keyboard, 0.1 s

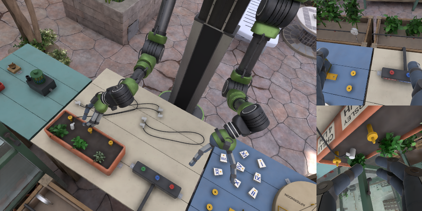R -207 842 444, -57 71 -42, 45 -16 -88, 21, tips 0 -19 146, 12 18 147, -12 19 147. L 295 704 204, -22 63 -74, -91 14 39, 126, tips 0 75 145, 12 -74 147, -12 -74 147. Base. Camera 1006, 12 83 55, 99 -14 0

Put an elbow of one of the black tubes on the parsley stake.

R> a9 w3 k1 q5 l1
